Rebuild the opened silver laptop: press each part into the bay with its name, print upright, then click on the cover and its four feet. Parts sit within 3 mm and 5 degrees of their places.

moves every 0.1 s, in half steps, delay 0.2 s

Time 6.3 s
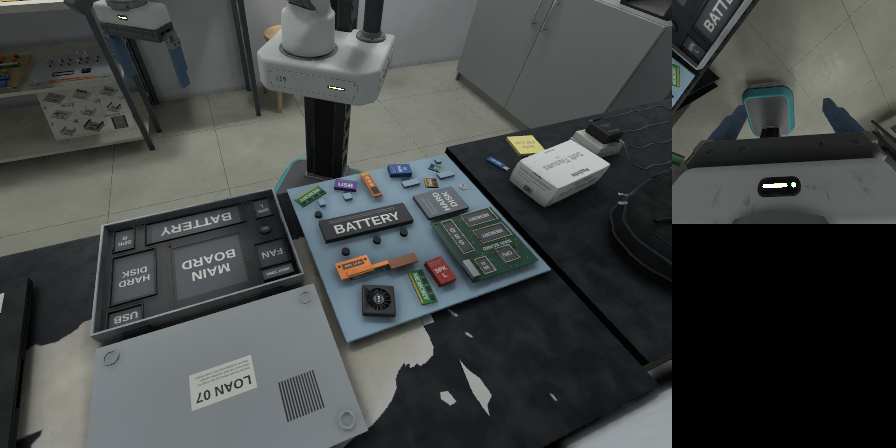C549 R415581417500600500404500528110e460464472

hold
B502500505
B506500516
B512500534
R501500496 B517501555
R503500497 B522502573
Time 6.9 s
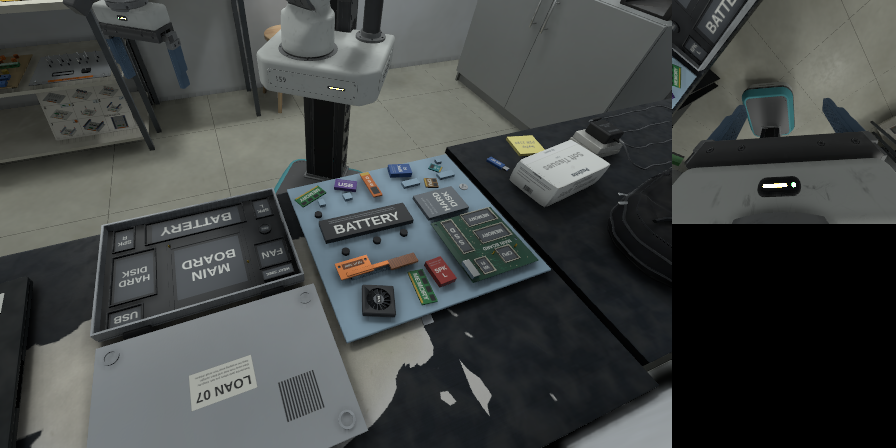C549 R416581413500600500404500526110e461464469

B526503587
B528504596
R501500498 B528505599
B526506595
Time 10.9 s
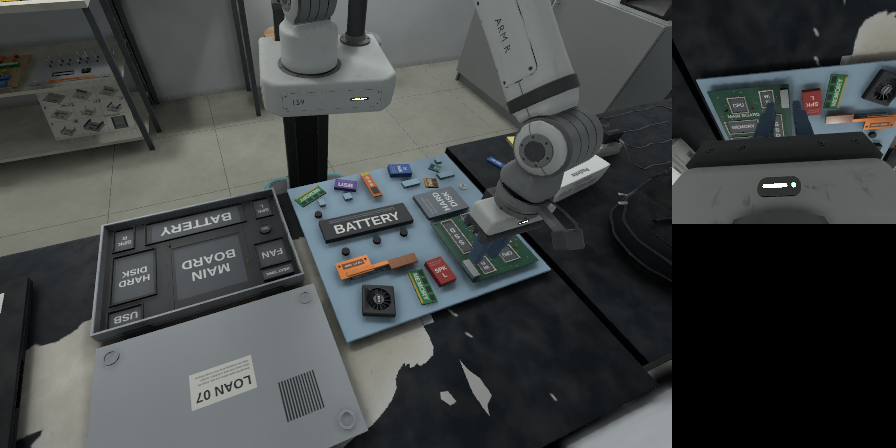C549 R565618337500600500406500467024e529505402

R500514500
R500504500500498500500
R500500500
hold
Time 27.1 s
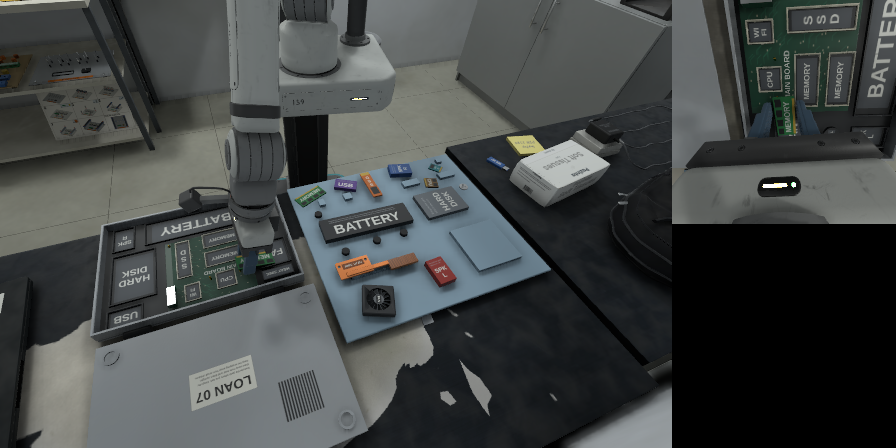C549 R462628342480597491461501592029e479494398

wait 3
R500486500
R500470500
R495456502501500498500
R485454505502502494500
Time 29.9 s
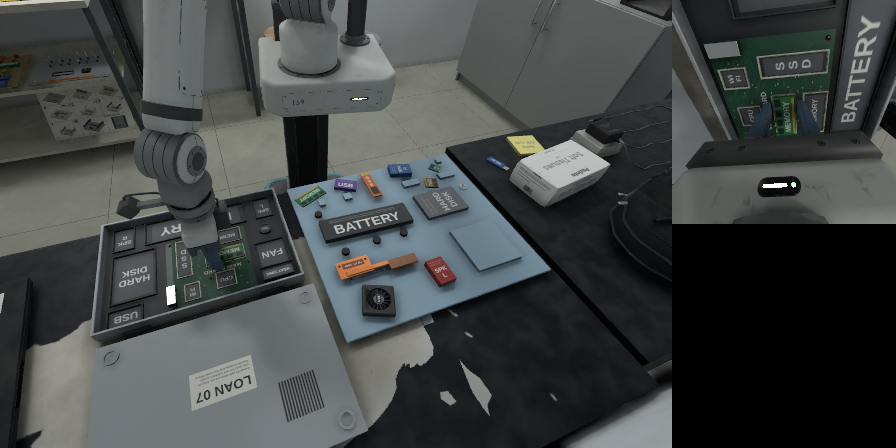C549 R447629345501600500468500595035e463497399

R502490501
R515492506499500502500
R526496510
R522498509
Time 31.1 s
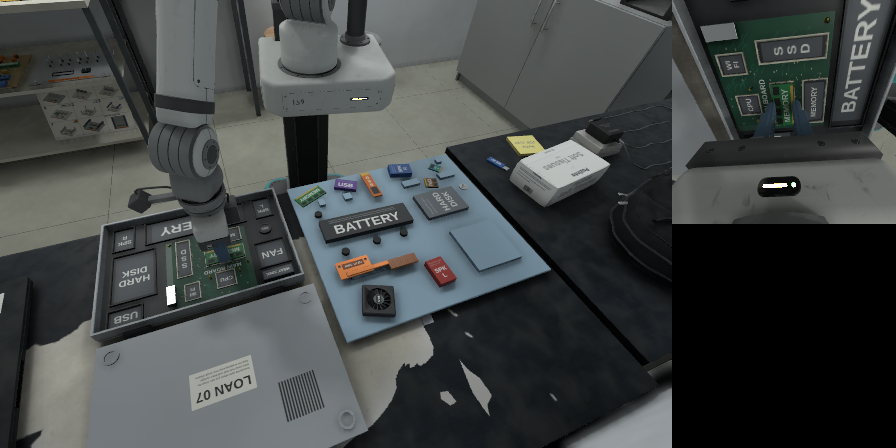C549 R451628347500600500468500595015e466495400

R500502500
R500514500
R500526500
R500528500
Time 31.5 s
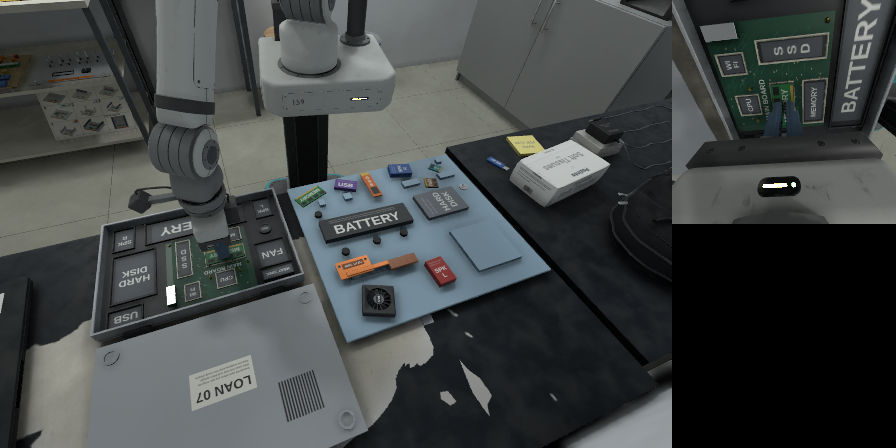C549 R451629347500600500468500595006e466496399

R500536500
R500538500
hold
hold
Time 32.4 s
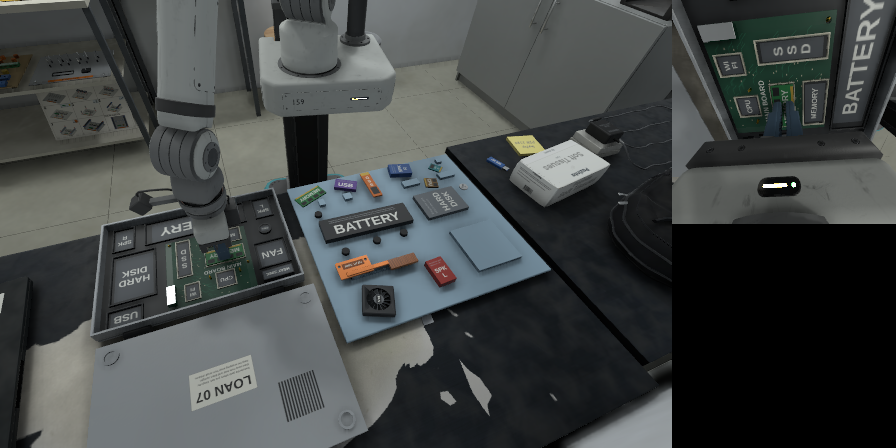C549 R451628347500600500466500594011e466495400

R542464546500438500540
R552484554500420500540
R552490554500416500540
R554496555501416498500
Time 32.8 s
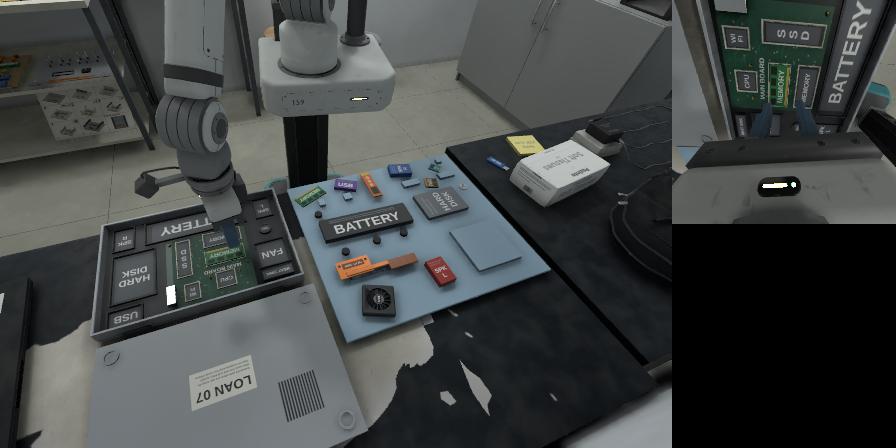C549 R457620353500600500441500580043e471486407

R554500555501416498500
R554500555500416500500
R552500554500414500500
R552500554502414501500
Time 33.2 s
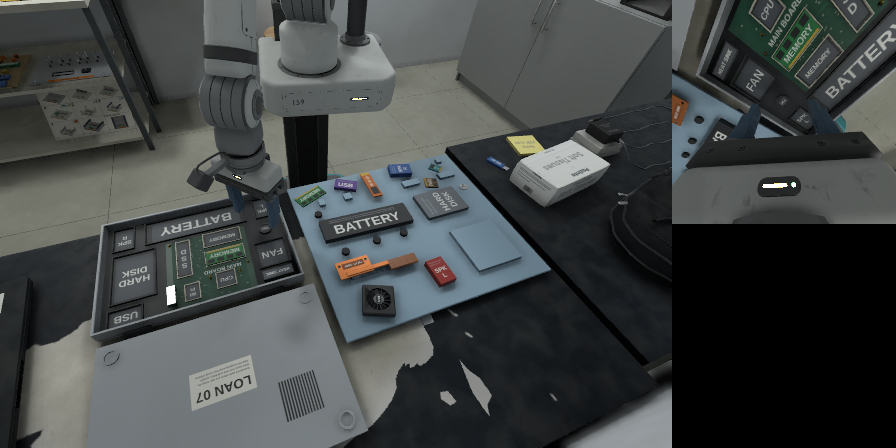C549 R470619366500600499403500526078e477480412

R552502554502416501500
R552502554500416500500
R552506554500418500500
R551512552500428500500
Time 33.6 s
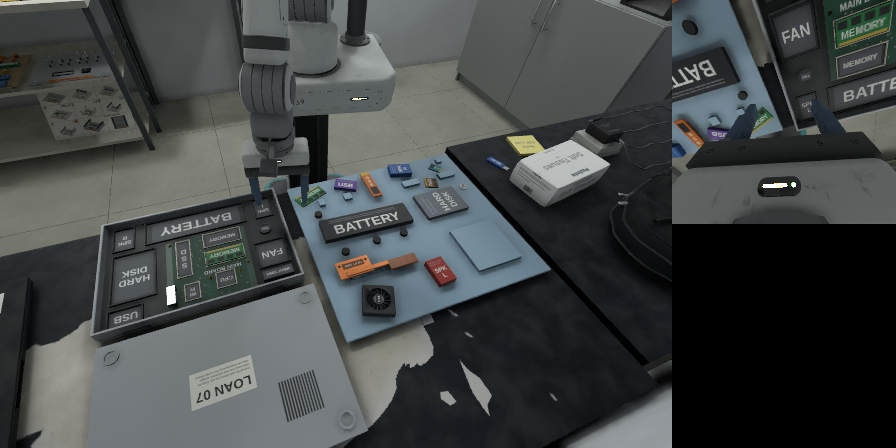C549 R479619376500600500403500474078e483477416

R546518548500444500500
R531520531500468500500
R515520516
R504514506
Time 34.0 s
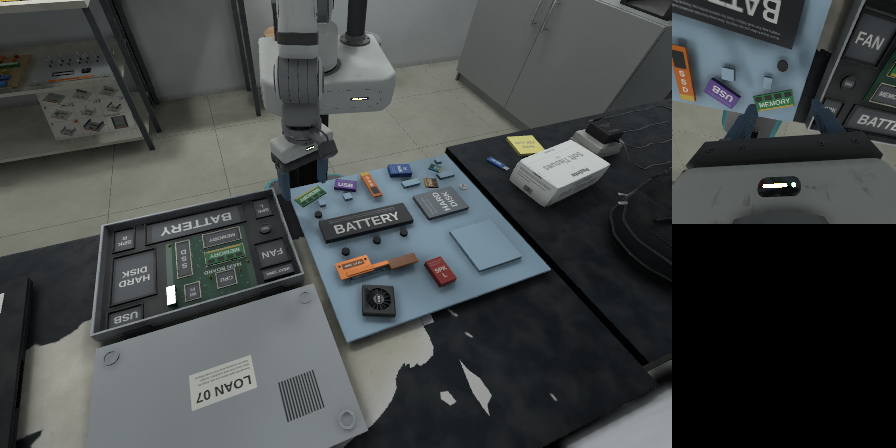C549 R489622386500600499425499433078e488476417

hold
hold
hold
R500510500
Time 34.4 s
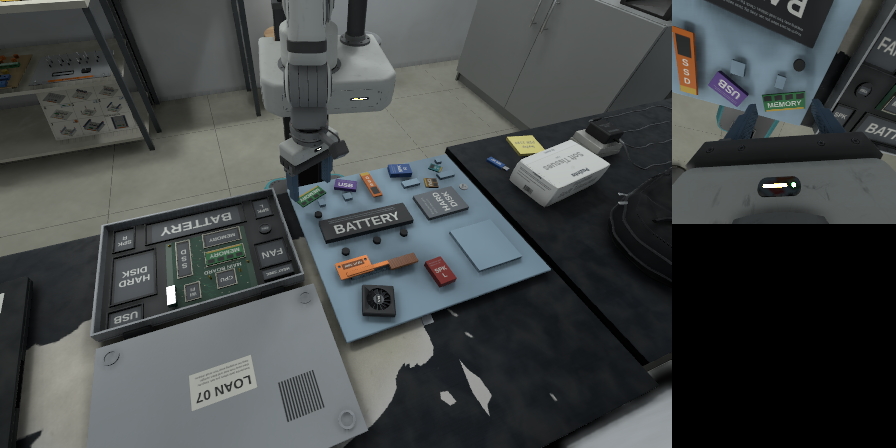C549 R490624387500600500427500432078e489477415

R500520500501500498500
R500524500
R498522499
R499516502
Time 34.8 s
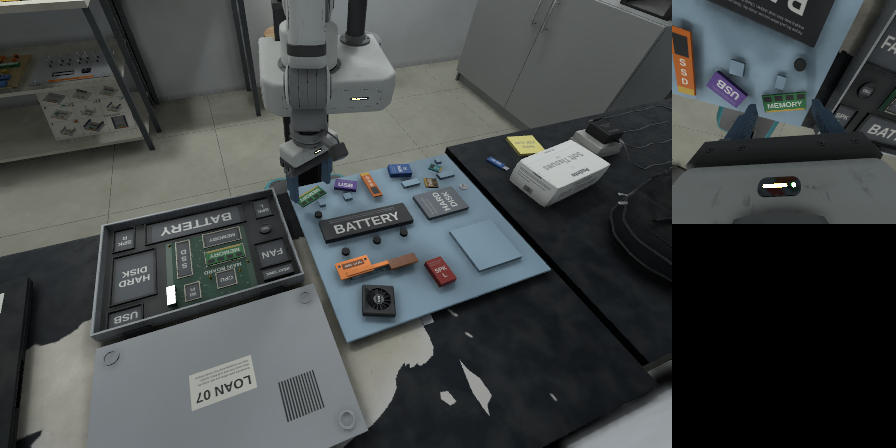C549 R490627387501600500427500432078e489480413

R500510500
hold
hold
R500498500500500500484
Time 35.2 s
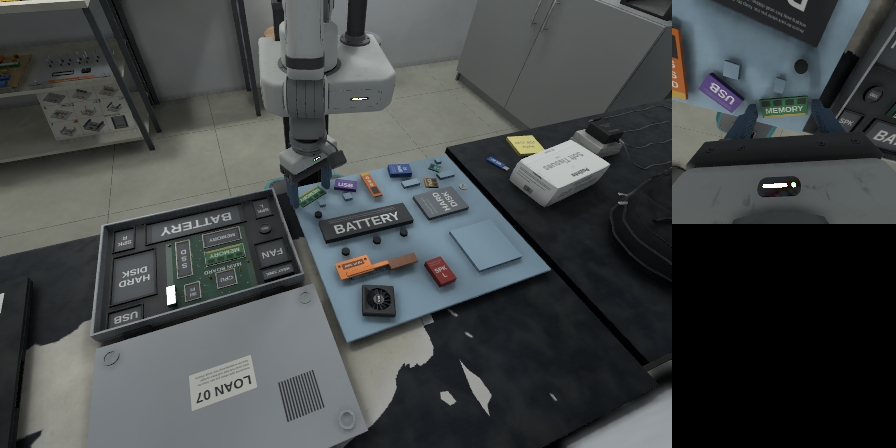C549 R489630387501600500427500432078e489481410

hold
hold
hold
hold
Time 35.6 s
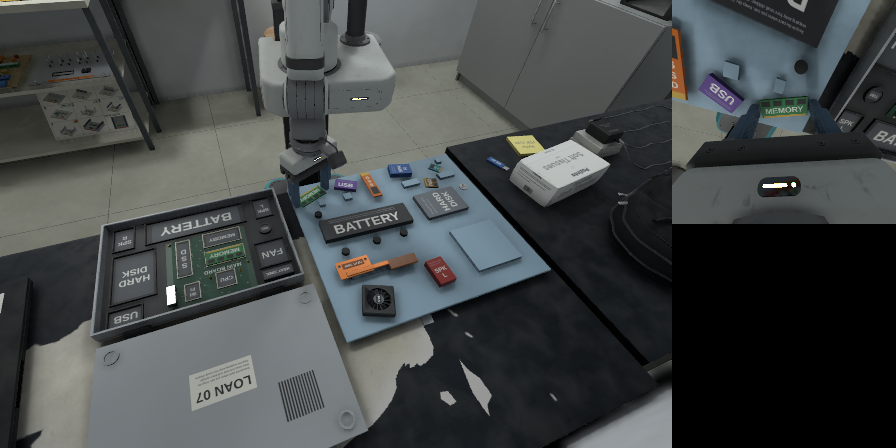C549 R489629387501600500427500432067e489481411

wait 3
R500484500
R496466499
R481454488500504500500
R459456473500510500500
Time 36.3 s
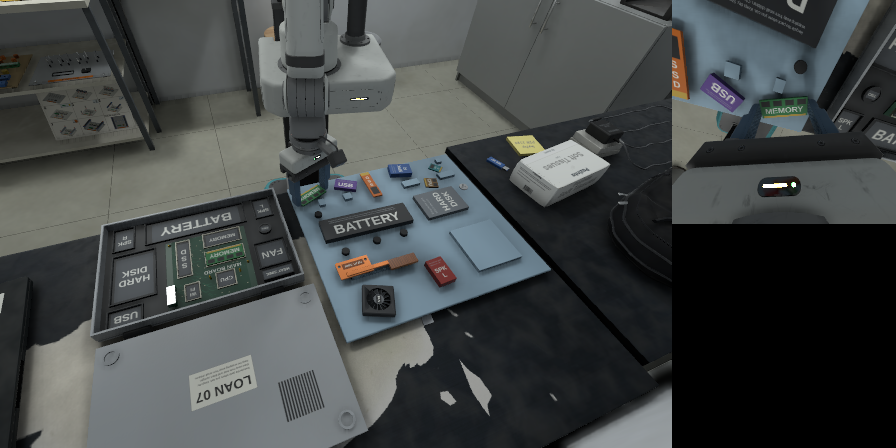C549 R489626387501600500427500432067e488479413

R432468453500518500500
R412484438500526500500
R402494430500530500500
R401500430499530502500
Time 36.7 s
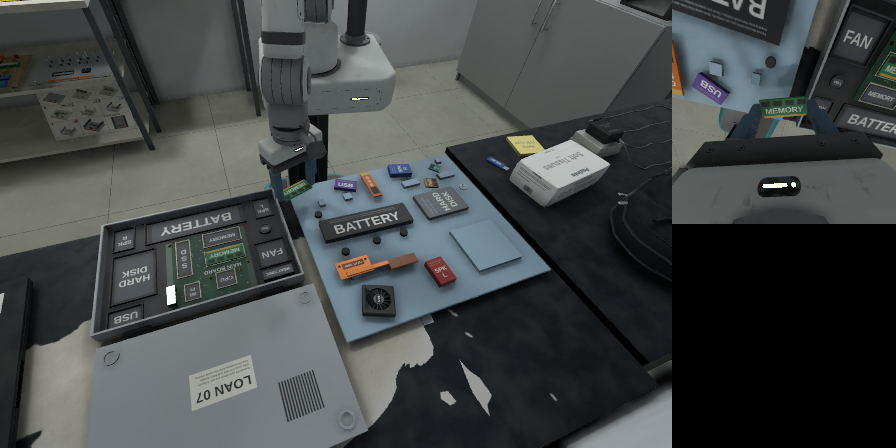C549 R477620378501600500419501441067e480477416

R402502432499530502500
R405506436499528502500
R417512442499524502500
R432518453499518502500
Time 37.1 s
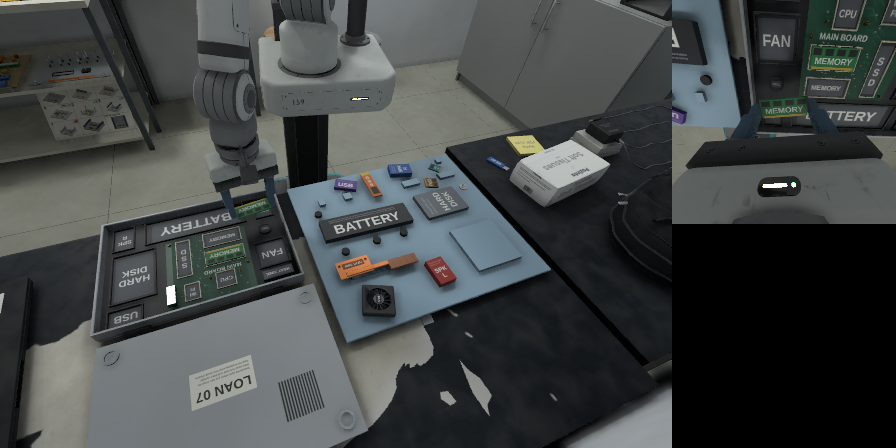C549 R455620363501600500408501461067e469483411

R458522471
R478522485500504500500
R493514495
hold
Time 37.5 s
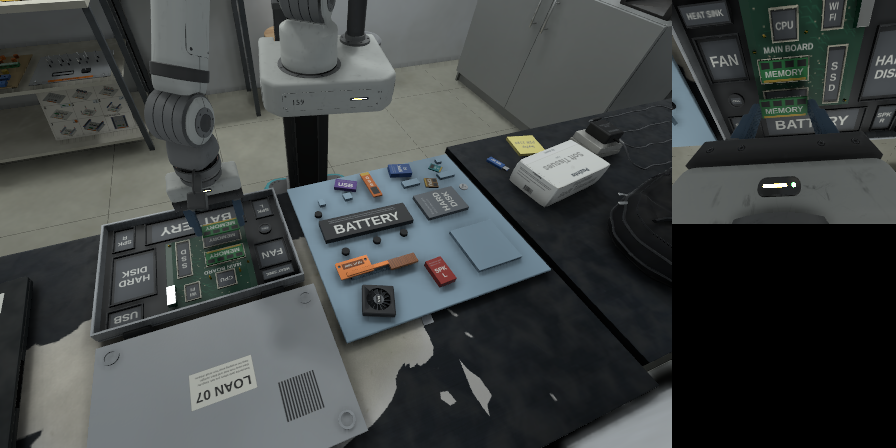C549 R448624358501600500406501467067e463489406

hold
hold
R502508501
R502516501
R502518501
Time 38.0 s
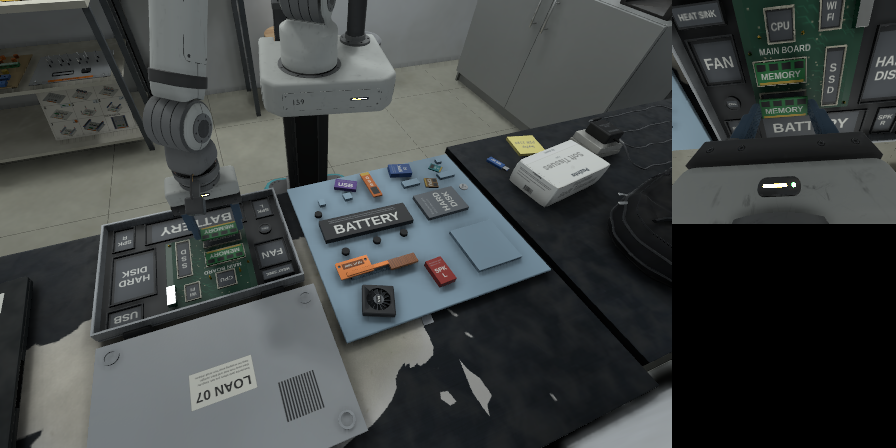C549 R447625357500600500405500467067e463489406

R501514498
R500508500
R500506500500500500510
R500504500500500500506
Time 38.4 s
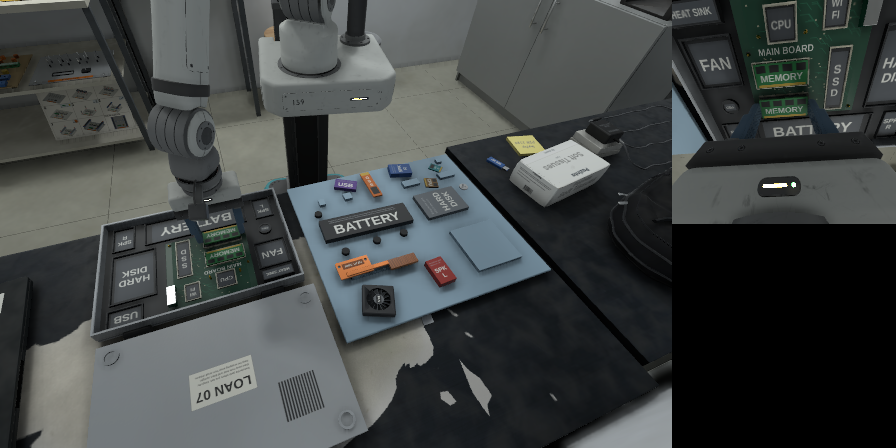C549 R448628357501600500405500467067e463491404

R500502500
hold
hold
R500494500
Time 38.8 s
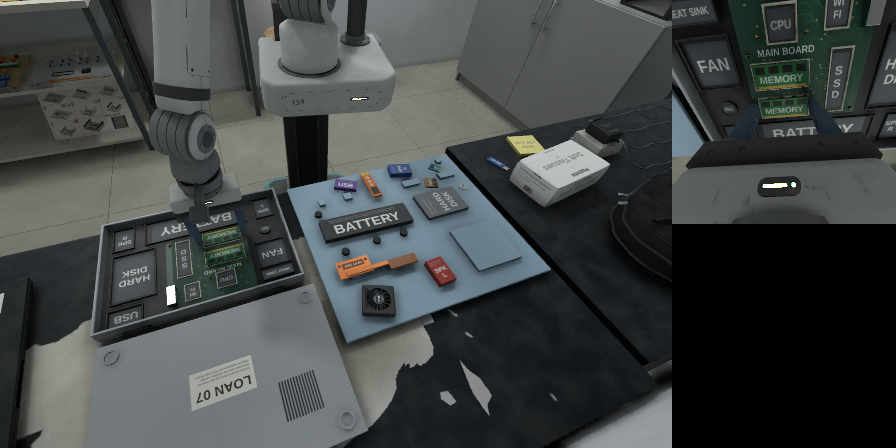C549 R448629357500600500405500467073e463492404

R500490500
hold
hold
R499500502500500500471
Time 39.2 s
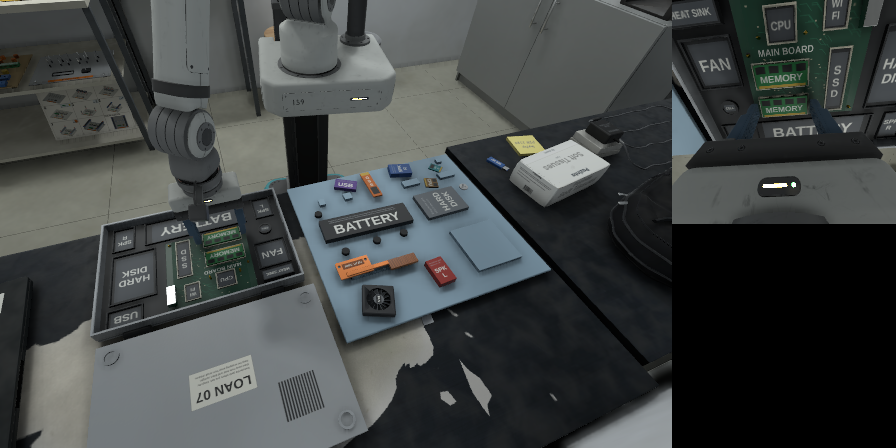C549 R448628357500600500405500467073e463491404

hold
R500498500
hold
hold
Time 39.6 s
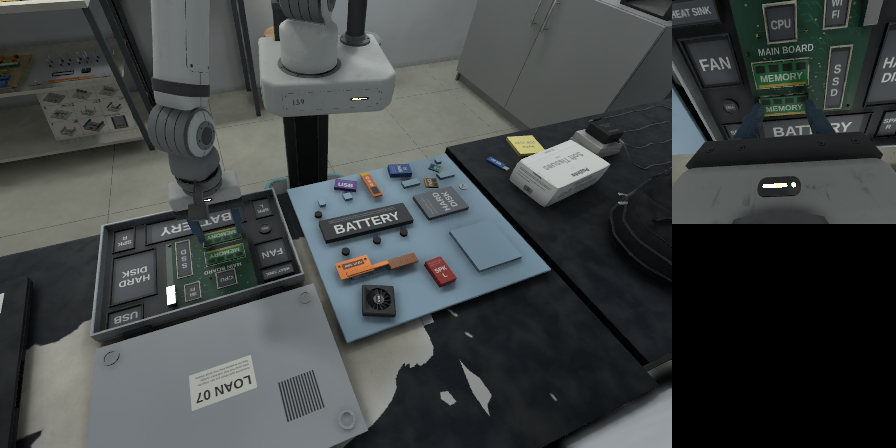C549 R448628357500600500405500467052e463491404

hold
R500502500
R500514500
R499526502
R499530502
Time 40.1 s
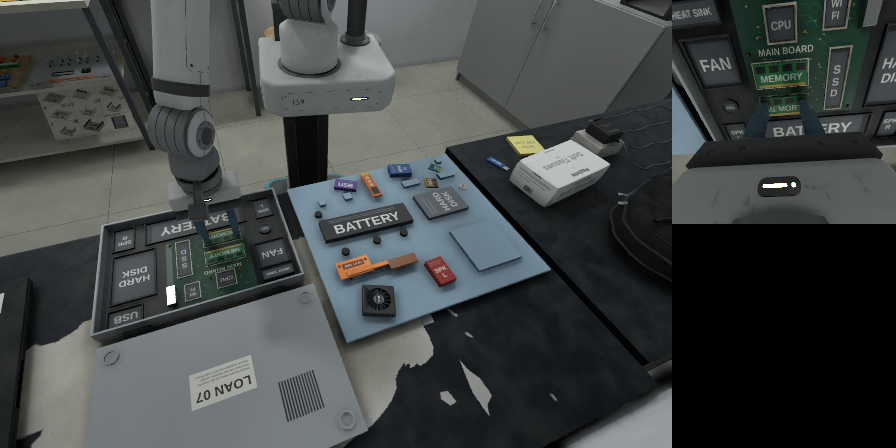C549 R448628357500600500405500467044e463492404

R499536502
R499538502
hold
hold
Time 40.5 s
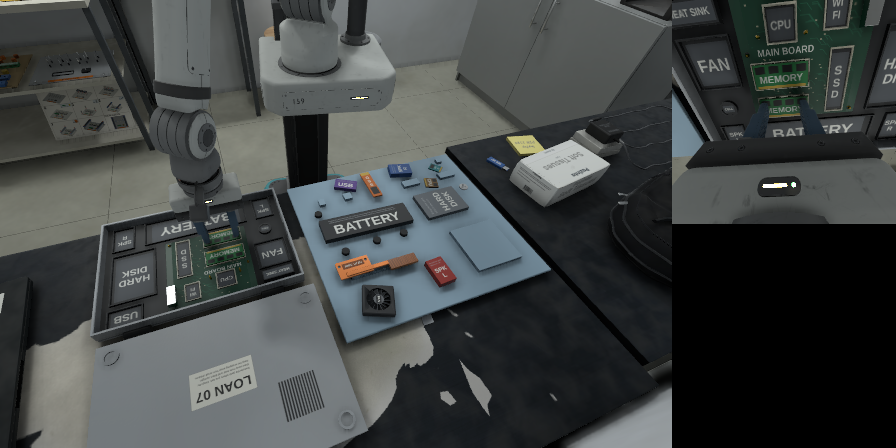C549 R448629357500600499405500467044e463492403

R499522502
R501504503
R505476504
R514448508500500500488
R542442520
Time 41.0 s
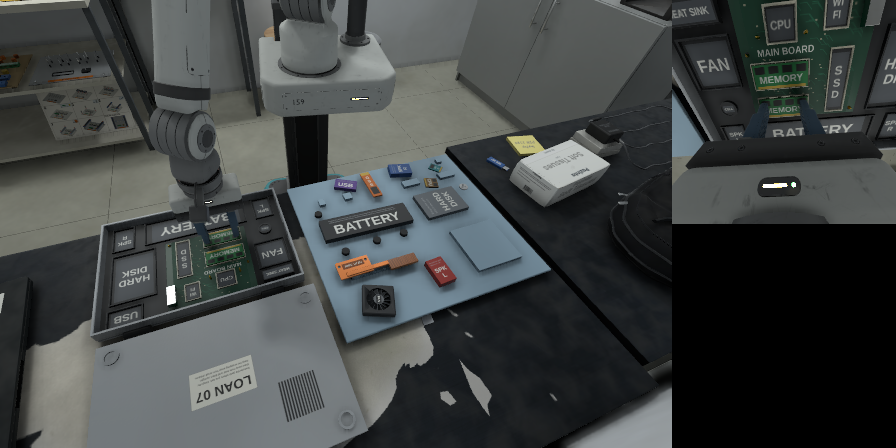C549 R448628357501600500405501467044e463491405

R570460535
R590482545
R595492547
R597498550
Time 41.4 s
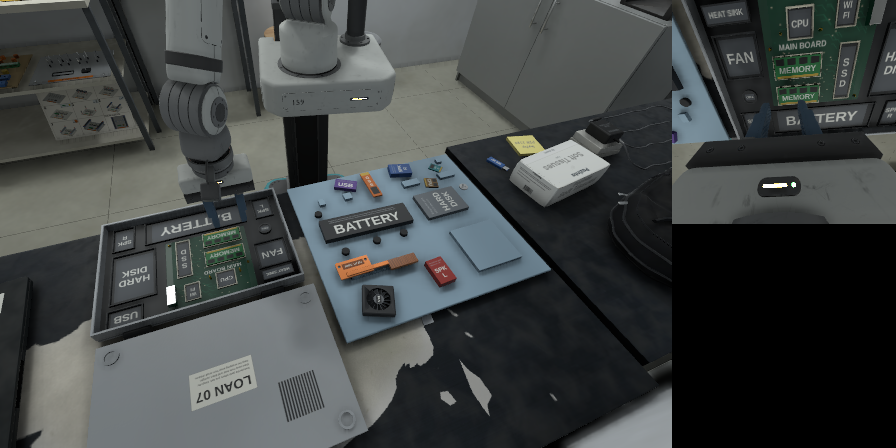C549 R458619362500600500405500467032e471482411

R598500551
R599500549
R599500549
R597500550501498498500
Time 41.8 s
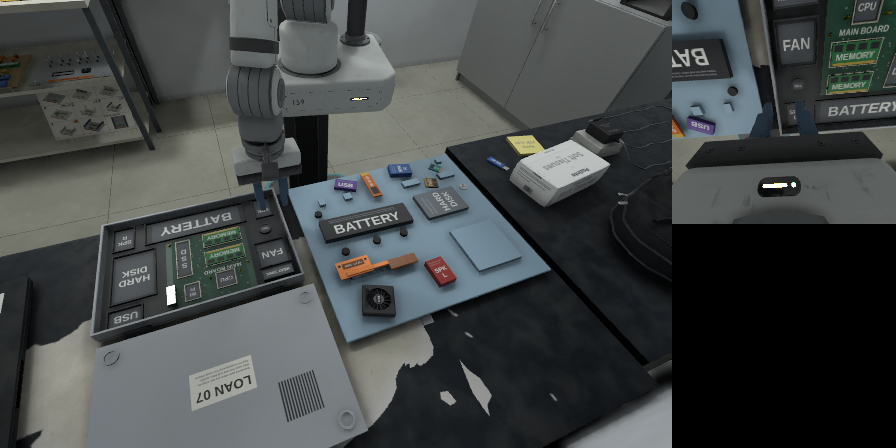C549 R477619372500600500405500467032e483478415

R597500550
R597500548
R599500549
R597504548
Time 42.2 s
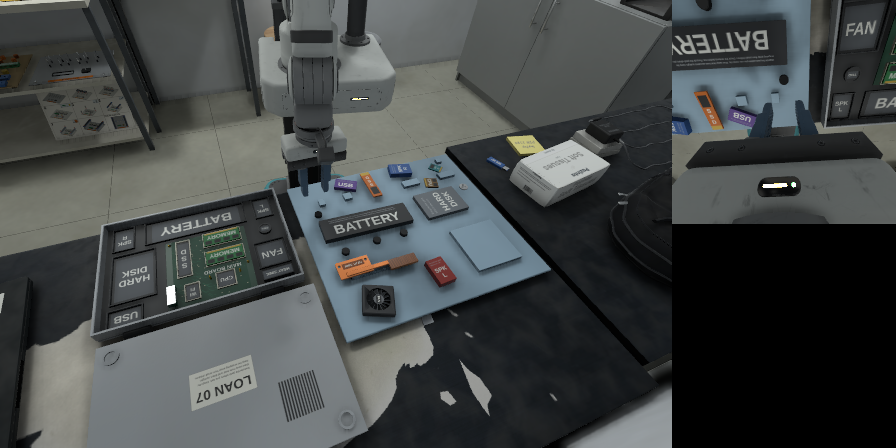C549 R497619382500600500406500467032e494475419

R593506548
R579512541
R562518533
R538522519
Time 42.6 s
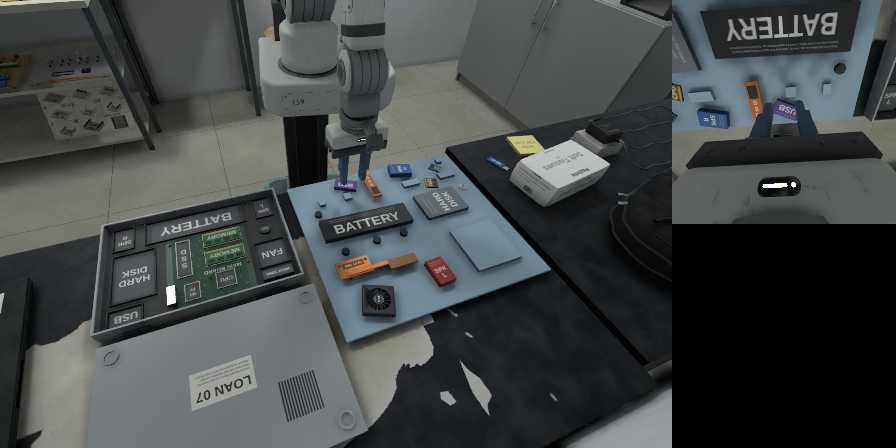C549 R516620392500600500406500467032e507475423

R521520508
R508512501
R502504501
hold
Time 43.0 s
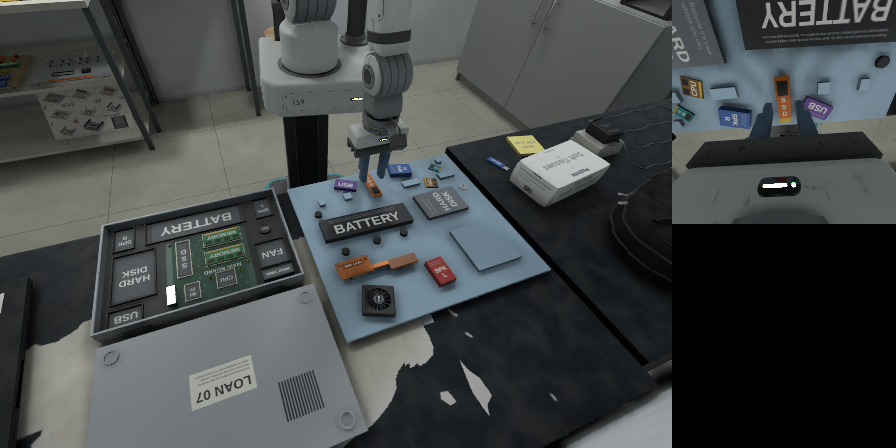C549 R523624395500600500406500467032e511477421

hold
R498510499
R496520499
R496520499
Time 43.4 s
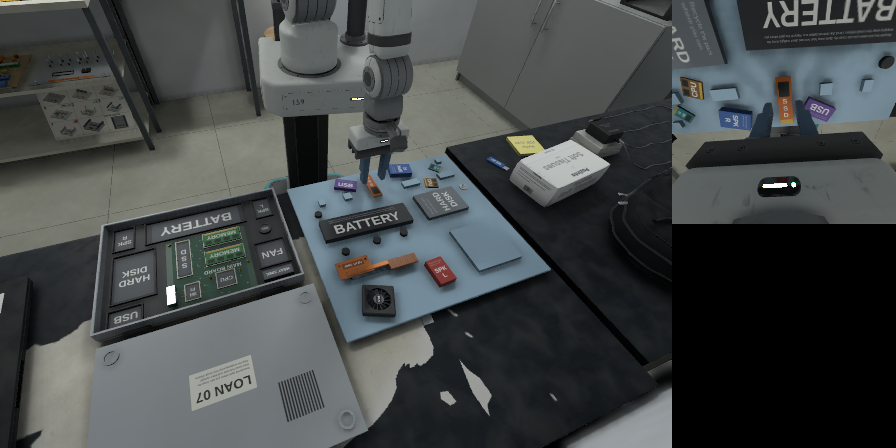C549 R523624395501600500406501467032e512478421

R498512499
R500506500
hold
R500500500
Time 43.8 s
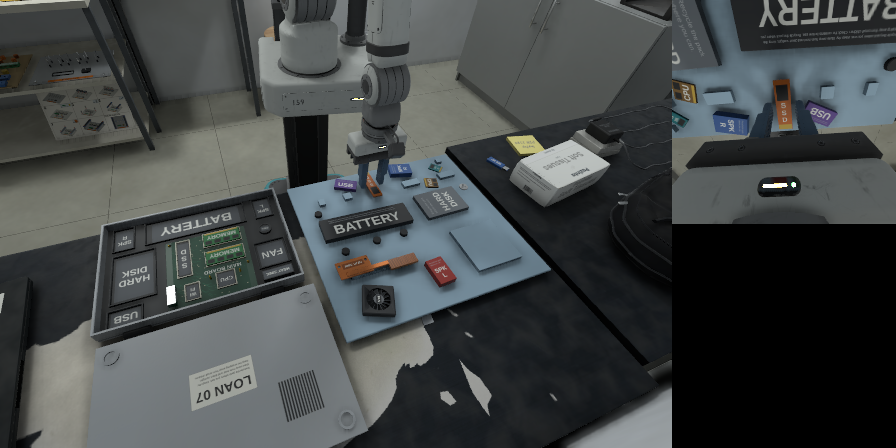C549 R523627395501600500406501467032e512480418

R499500502500500500484
hold
R500500500
hold
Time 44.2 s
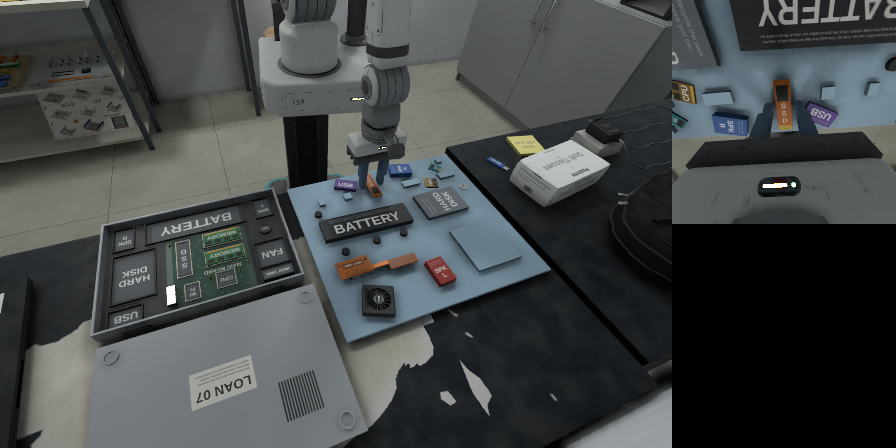C549 R523628395501600500406501467032e513480418

hold
hold
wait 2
R500482500
R495466496
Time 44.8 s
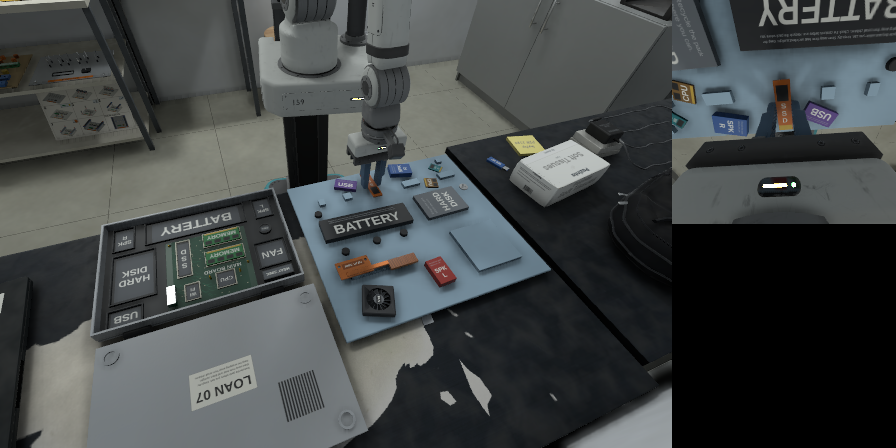C549 R523628395501600500406501467021e513480418

R466460483
R434466464
R410478449
R400490442499500502500
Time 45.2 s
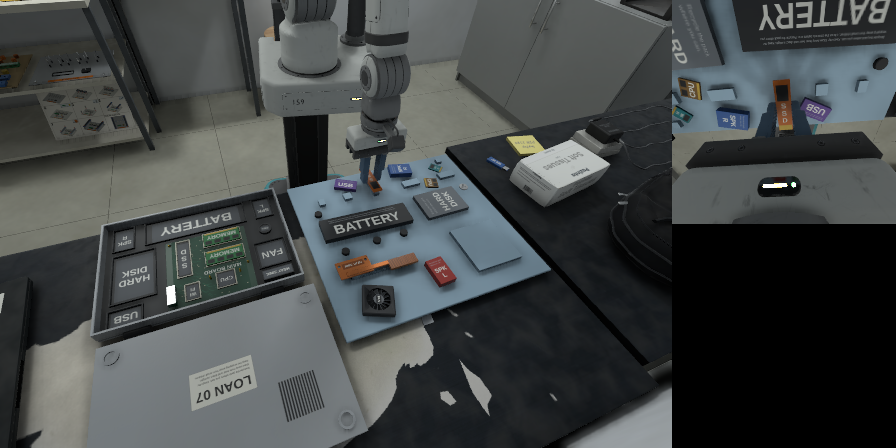C549 R517621392501600500406501467021e506475422

R396498441
R394500440
R394500440
R396500443
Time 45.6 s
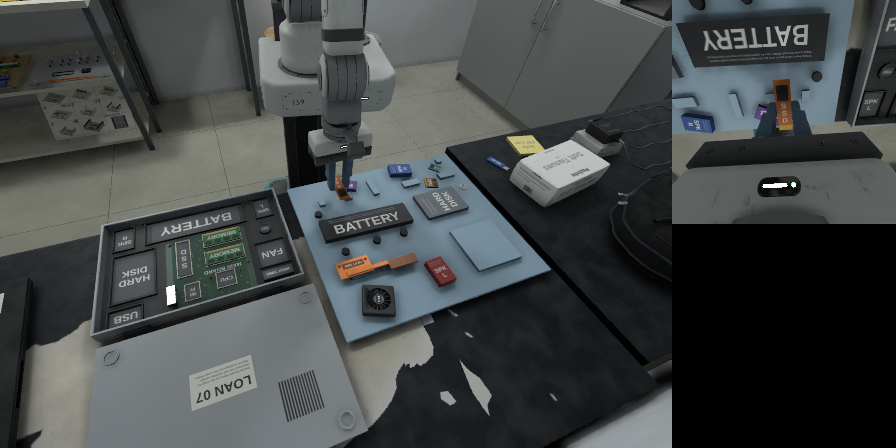C549 R496619380501600500406501467021e492476417

R396500443
R394500440
R394500440
R396500441
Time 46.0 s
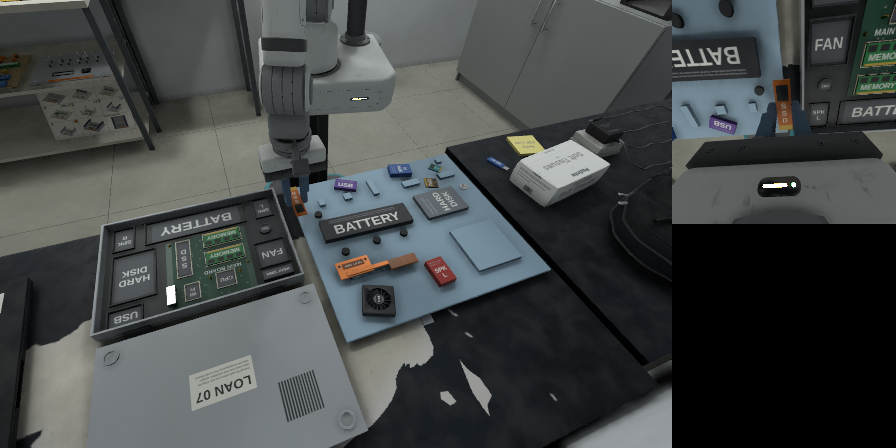C549 R478619370501600500406501467021e480480413

R396500441
R396500441
R396502441
R399506444
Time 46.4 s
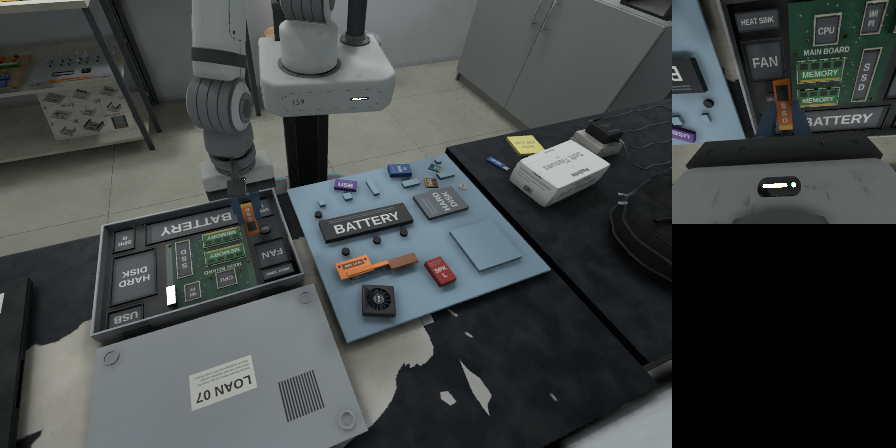C549 R454619356501600500406501467021e468486408

R412512451499502502500
R428520459
R454522474
R477520487
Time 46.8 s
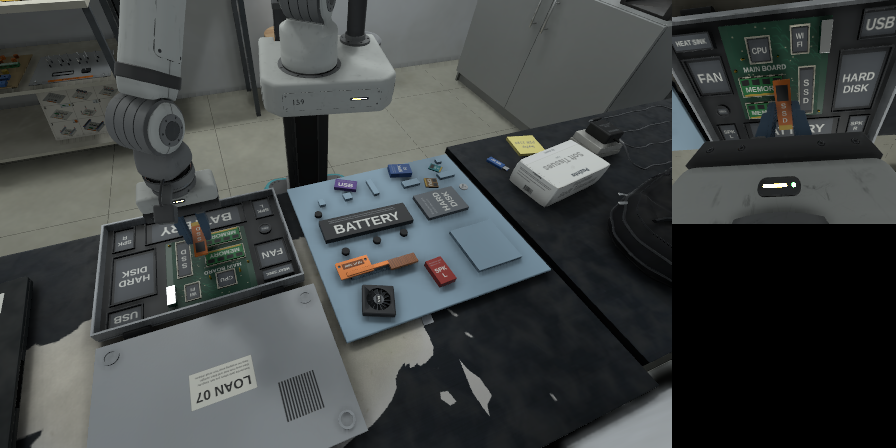C549 R436622346500600500406500467021e458494403

R493512495
hold
hold
hold
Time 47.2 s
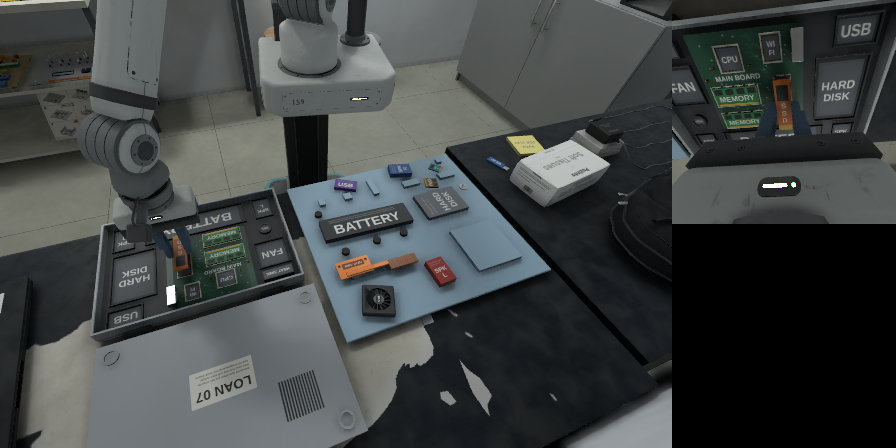C549 R433625344500600500406500467021e456497401

R501508503
R501518503502500501500
R499520502
R500514500
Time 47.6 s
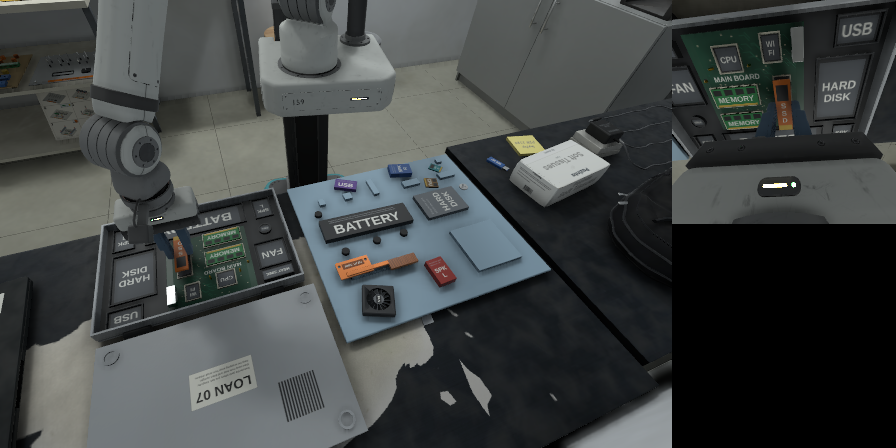C549 R433627345500600500405500467021e456498401

R500510500
R500508500500500500510
R500504500500500500506
hold
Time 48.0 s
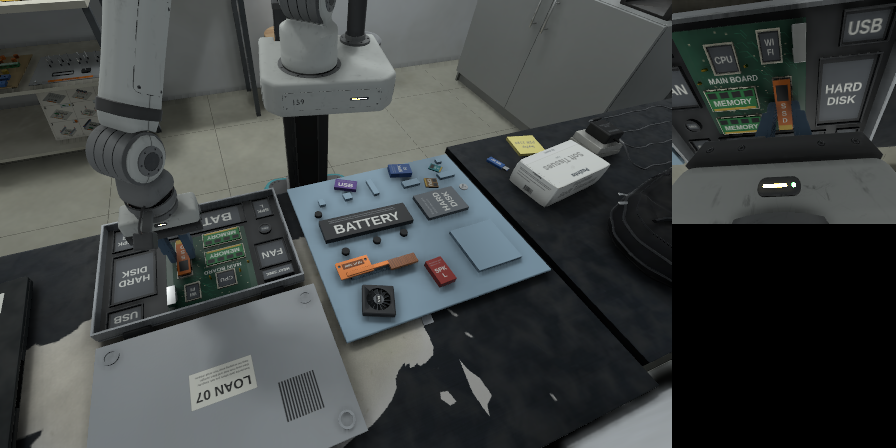C549 R433629344500600500405500467021e456500400

hold
hold
R500494500
R500490500
R500492500498500499500
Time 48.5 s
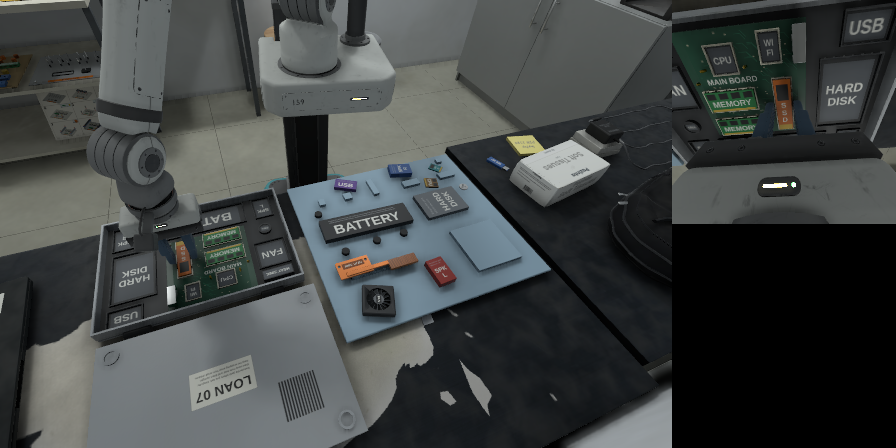C549 R433629345500600500405500467027e456500400

R501496498
hold
hold
hold
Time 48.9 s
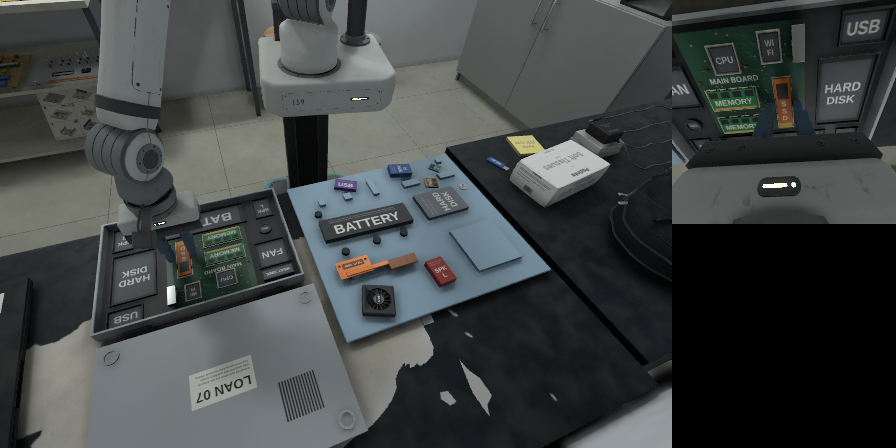C549 R433628344500600500405500467027e456499400

R500500500500500500473
hold
hold
hold
hold
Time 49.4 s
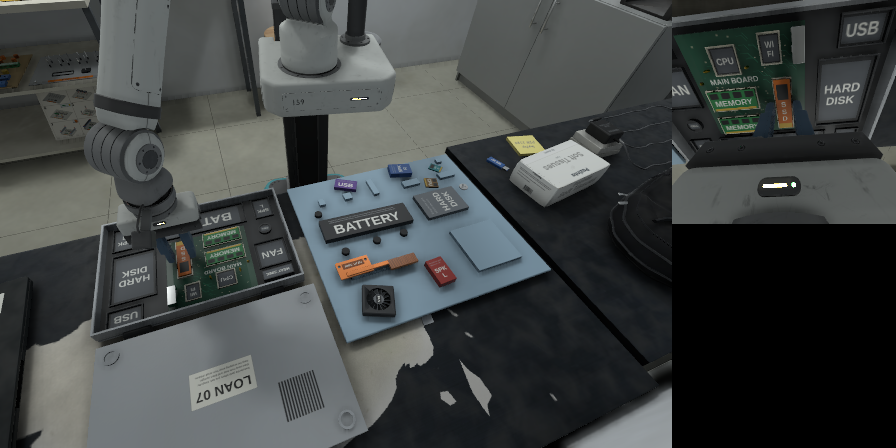C549 R433628344500600500405500467012e456499400

hold
hold
hold
R499508502
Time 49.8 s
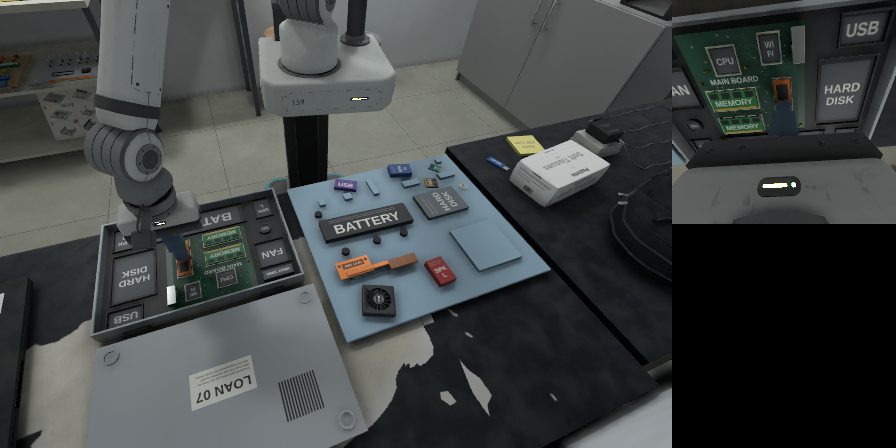C549 R433628344500600500405500467000e456499400

R499522502
R500532500
R500534500
R500538500
R500540500
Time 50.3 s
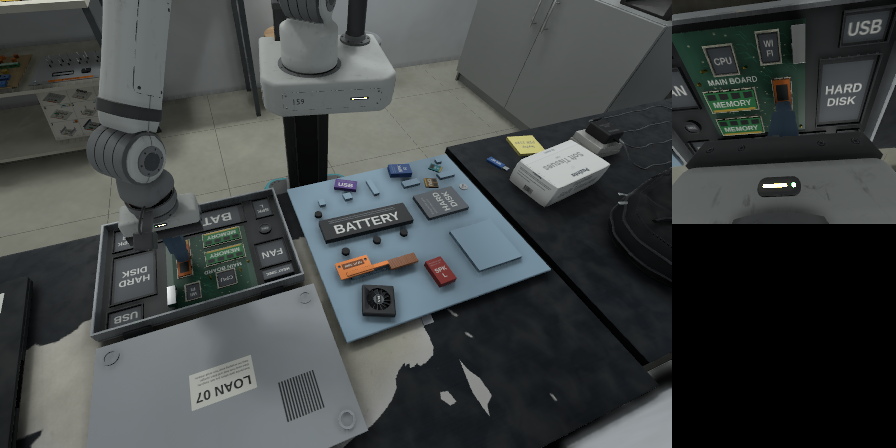C549 R433629344500600499405499467000e455500399

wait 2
R500522500
R502504501
R507474503
R520444510500500500535
